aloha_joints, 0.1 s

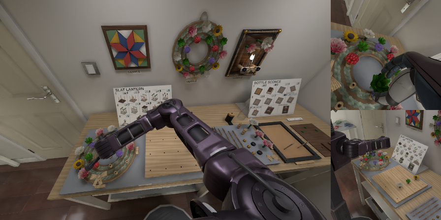R joints 77 10 -105 98 36 -68 85, 474 110 167, 0 0 -100, 94 34 0, 38, tips 13 14 104, 20 65 105, 5 65 105, -8 35 50, -18 34 45. Torso joints 785. Base. Head -26 44. Camera 125 -37 710, 65 -31 -70, -44 -90 0
[1.346, 0.166, -1.835, 1.716, 0.630, -1.185, 1.486, 0.48, 0.013, 0.014, 0.104, 0.020, 0.065, 0.105, 0.005, 0.065, 0.105, -0.008, 0.035, 0.050, -0.018, 0.034, 0.045, 0.785, 0.000, 0.000, 0.000, -0.452, 0.768]

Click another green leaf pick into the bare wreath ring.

[1.292, 0.076, -1.850, 1.597, 0.595, -1.157, 1.493, 0.29, 0.013, 0.021, 0.103, 0.020, 0.062, 0.105, 0.005, 0.062, 0.104, -0.008, 0.035, 0.049, -0.018, 0.034, 0.045, 0.785, 0.000, 0.000, 0.000, -0.451, 0.768]
